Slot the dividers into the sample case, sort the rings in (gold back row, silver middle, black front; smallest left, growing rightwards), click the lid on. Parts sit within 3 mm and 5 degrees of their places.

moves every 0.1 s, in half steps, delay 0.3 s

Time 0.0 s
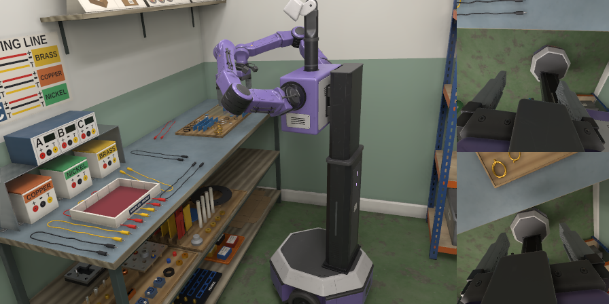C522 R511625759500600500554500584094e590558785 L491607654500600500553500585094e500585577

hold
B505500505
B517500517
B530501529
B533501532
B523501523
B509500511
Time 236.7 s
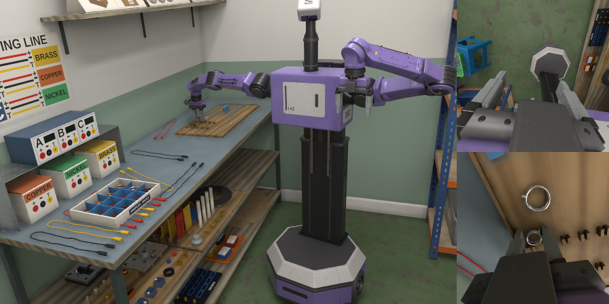C522 R440677824500600500587500450034e474601750 L603607580500600500418500557094e681584585

R500498500
R500496500
R500486500
R500470500
R502450494
R502430486e483460474
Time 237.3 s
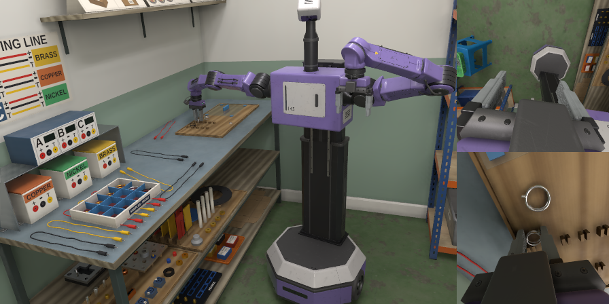C522 R440677824500600500587500450029e474601750 L603607580500600500418500557094e681584585

R504424468e475444453
R503428442500500500500e470424432
R504446424e471420418
R505466414
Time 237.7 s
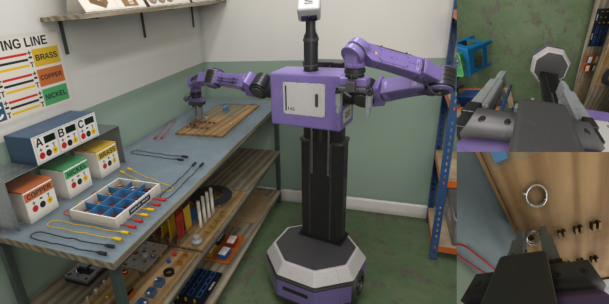C522 R440670824500600500587500450029e473597748 L603607580500600500418500557094e681584585

R506484418
R507494429
R505500449
R503502470
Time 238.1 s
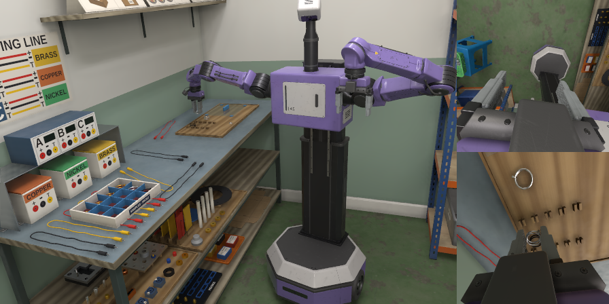C522 R440660814499600501587501450029e468585736 L603607580500600500418500557094e681584584

hold
hold
hold
hold
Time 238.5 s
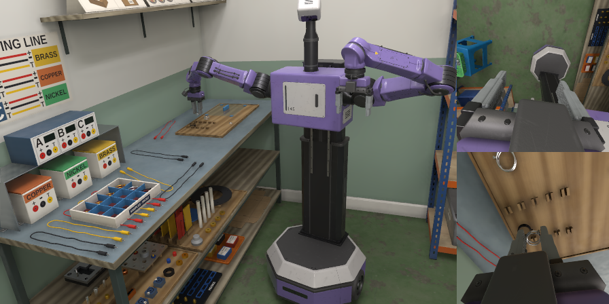C522 R441659804500600500587500450029e466579728 L603607580500600500418500557094e681584584

B503500502
B513500507
B526500513
B539500516
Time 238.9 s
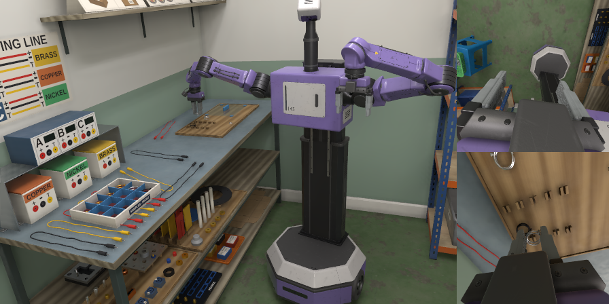C522 R441660803500600500587500451029e466579727 L604607580500600500418500557094e681584585

B550500520
R496498493 B558501526
B562501531
L502500499 B562501531
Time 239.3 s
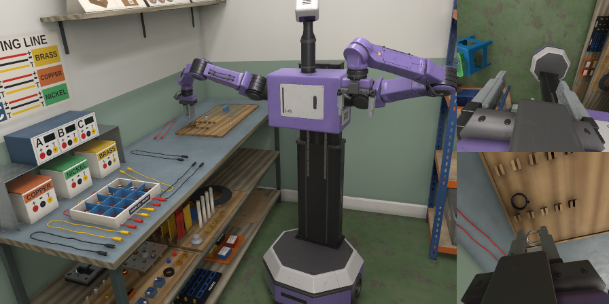C522 R428660785500600500589500455029e459579713 L603607570500600500415500553094e680584580

B559501530
B553501528
B544500523
R503500505 B532500517
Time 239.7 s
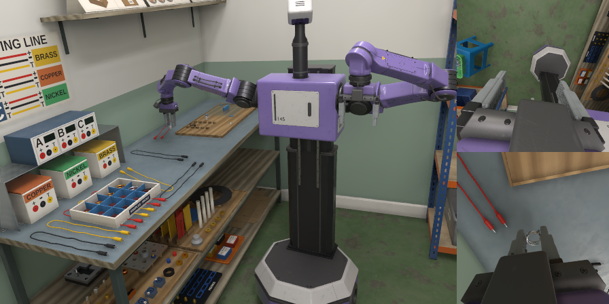C522 R408659751500600500593500463029e443579679 L599607552500600500411500546094e675584567

R504500507 L502498507 B518500511
hold
hold
hold
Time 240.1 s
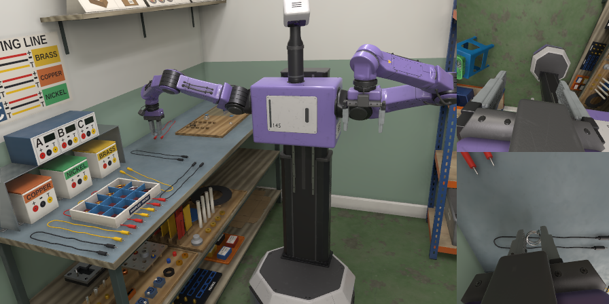C522 R392659720500600501595500470029e434579653 L598608535500600500408500539094e673584557

hold
hold
hold
hold
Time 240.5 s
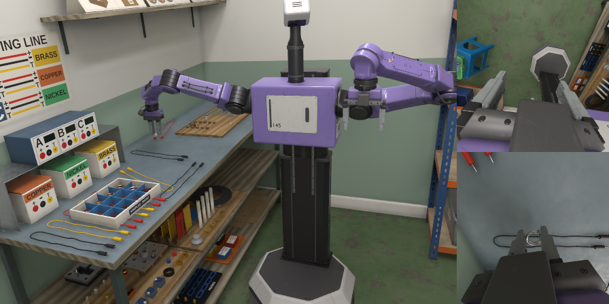C522 R393659721500600500595500470029e433579651 L598607536500600500408500539094e673584556

hold
hold
hold
R496500472
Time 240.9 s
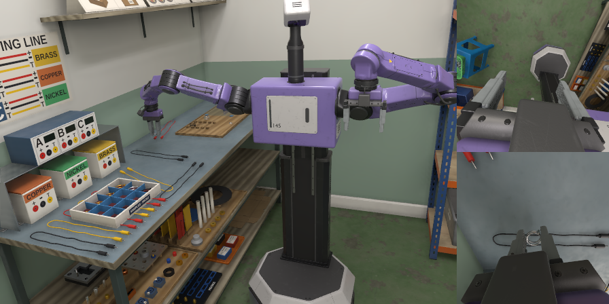C522 R392659720500600500595500470029e433579651 L598607536500600500408500539094e673584556

R494498444
R491498407
R487498383
R484498368
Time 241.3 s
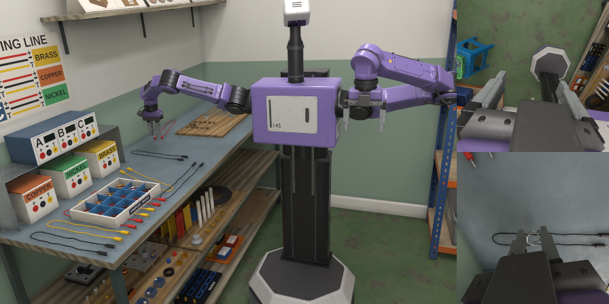C522 R392659718500600500595500470029e433579650 L598607536500600500408500539094e673584557

R484500361e523476404
R484500359e527480406
R484500359e530484409
R484500359e533486414
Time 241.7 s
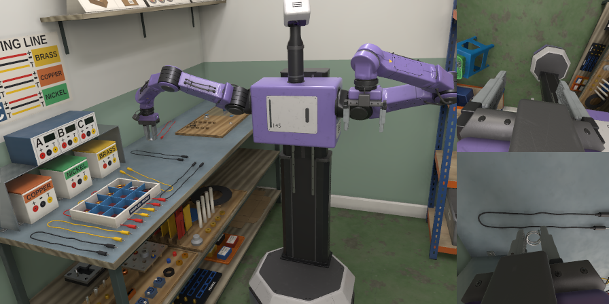C522 R390659702500600501595501470029e435573638 L598607535500600500408500539094e673584557

R484500359e535488419
R484500359e538492424
R484500359e539494428
R484500359e539498434
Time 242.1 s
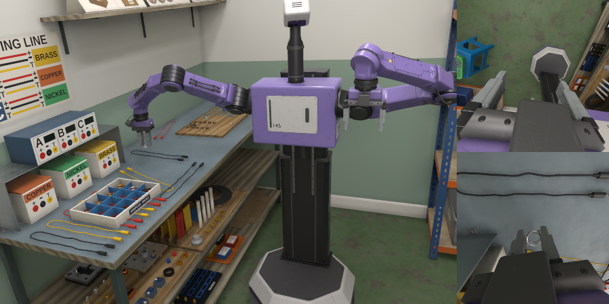C522 R387659677500600501595500470029e440570623 L598607536500600500408500539094e673584556

R484500359e538500438
R482500359e538502443
R482500359e537504448
R484500359e534508452
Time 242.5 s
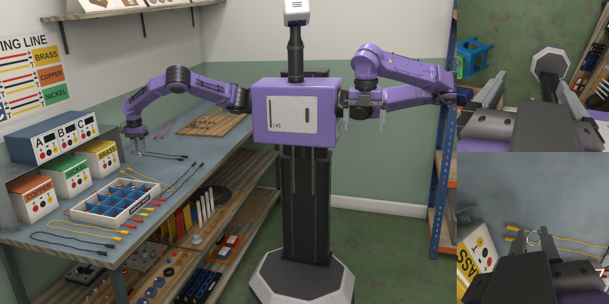C522 R385659657500600501595500470029e446569610 L598607536500600500408500539094e673584557

R484500359e530512457
R484500359e527516460
R485500357e523518465
R483500357e518522468
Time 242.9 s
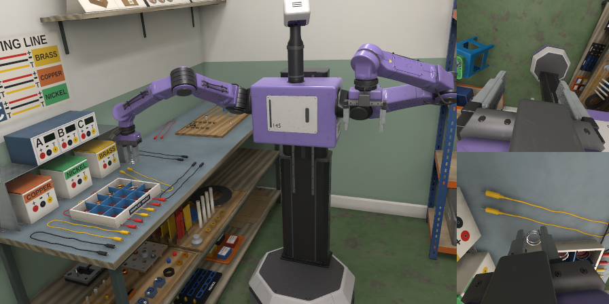C522 R382659634500600501595500470029e452570601 L598607536500600500408500539094e673584557

R482500359e514524473
R484502359e507528477
R484504361e501534482
R484506366e496538486
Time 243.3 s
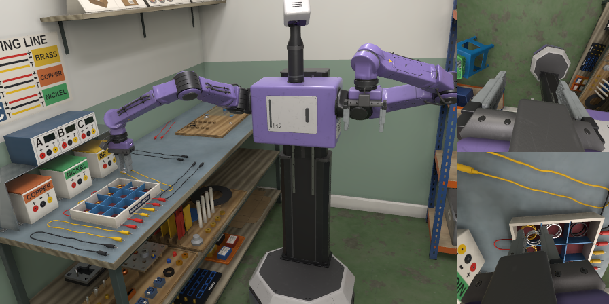C522 R380659610500600501595500470029e456573595 L598607536500600500408500539094e673584557

R485510376e490542491
R488516390e487546494
R489522407
R492530431
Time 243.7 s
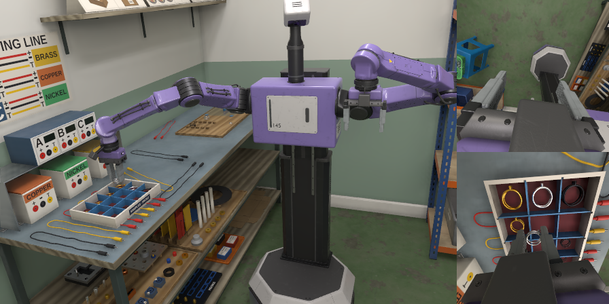C522 R377660585500600501595500470029e457578592 L598607536500600500408500539094e673584557

R493534454
R497528476
hold
hold
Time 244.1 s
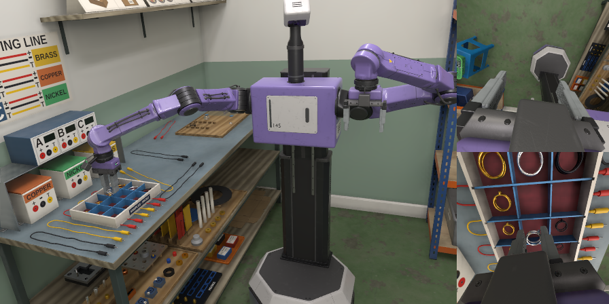C522 R376663571500600501595500470029e454586591 L598607535500600500408500539094e673584557

hold
hold
R500518500
R500534500
R500548500
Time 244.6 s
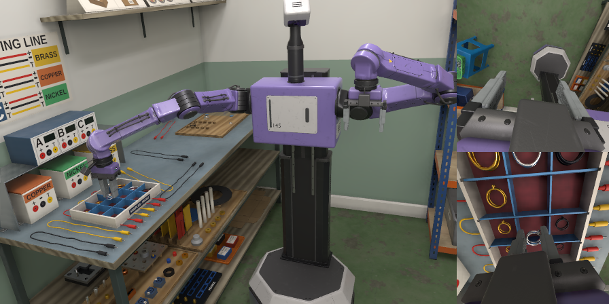C522 R375666568500600500595500470029e453589591 L598607536500600500408500539094e673584557

R500552500
R500546500
R500538500
hold
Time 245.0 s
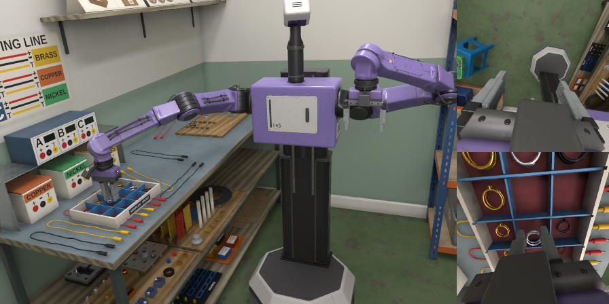C522 R375671568500600500595500470029e452592591 L598607536500600500408500539094e673584557

R499512502
hold
hold
hold
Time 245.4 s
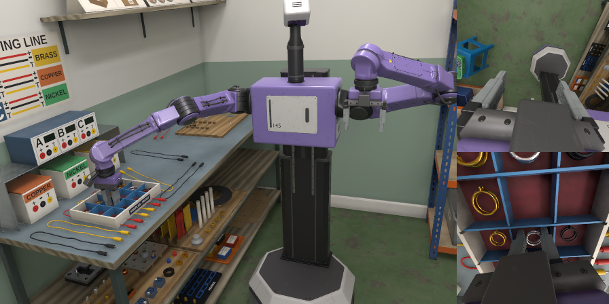C522 R375677568500600500595500470029e451596591 L598607535500600500408500539094e673584557

R500500500500500500510
R500500500500500500506
hold
hold
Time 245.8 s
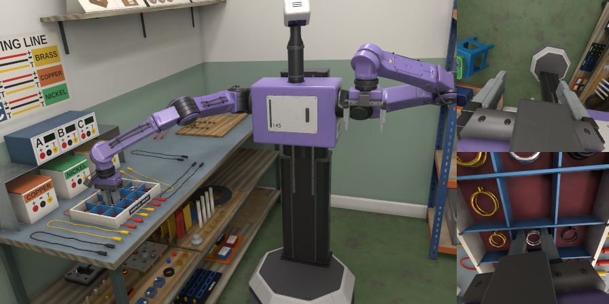C522 R375678568500600500595500470029e451596591 L598607536500600500408500539094e673584557

R500498500
R500488500
R500474500
R500456500
R501440502
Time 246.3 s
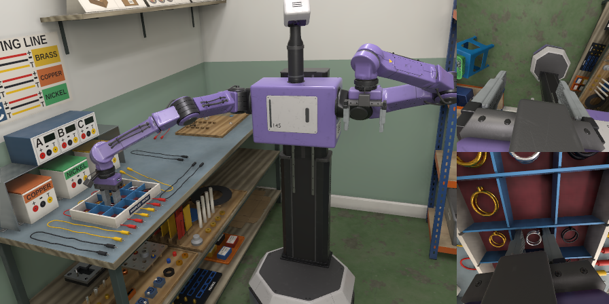C522 R375678568500600500595500470035e451596591 L598607536500600500408500539094e673584557

R505426512e518454495
R511422526
R517434547
R523452563500500500500
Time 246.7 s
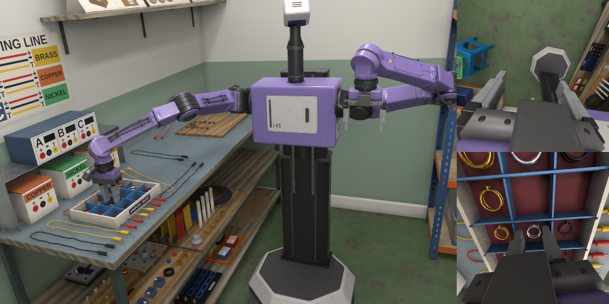C522 R375670568500600500595500470035e452592591 L598607535500600500408500539094e673584557

R525474568
R523488561
R515496540
hold
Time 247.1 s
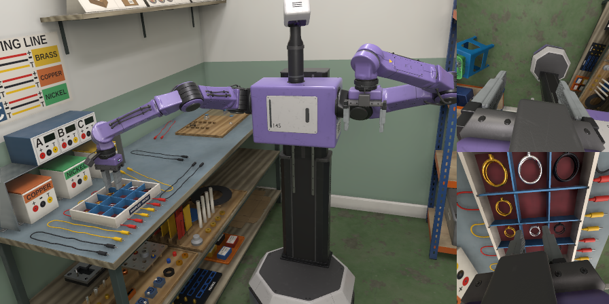C522 R378660576500600500595500470035e457582590 L598607535500600500408500539094e673584556

hold
hold
hold
B497500497
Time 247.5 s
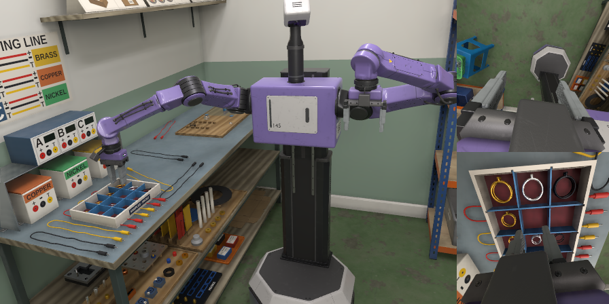C522 R380659582500600500595500470035e459577590 L598607536500600500408500539094e673584556

B487500489
B474501477
R501496511 L501496509 B461501464
B450502455
B442503449
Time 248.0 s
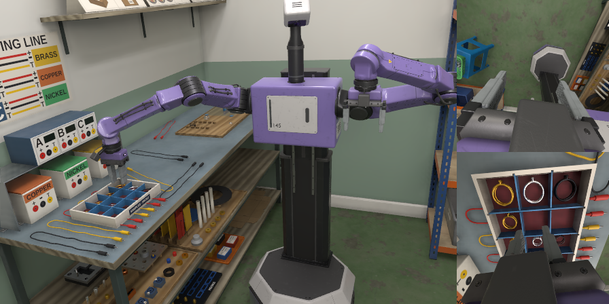C522 R380660583500600500595500470035e460577593 L598608536500600500408500539094e673584557

R503498505 L501500502 B439503445
B438503446
B440503448
B446503453
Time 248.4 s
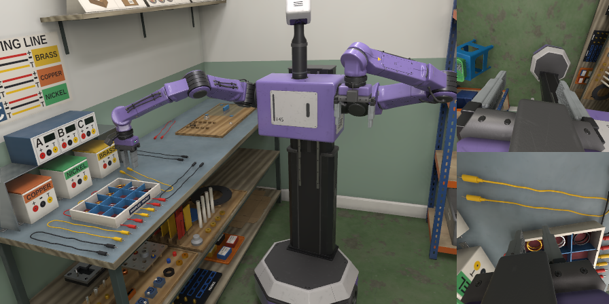C522 R384660628500600500590500457035e464577624 L594607552500600500414500551094e671584562

B455502462
B467501473
R499502491 L498502493 B481501485
R497502489 L499502491
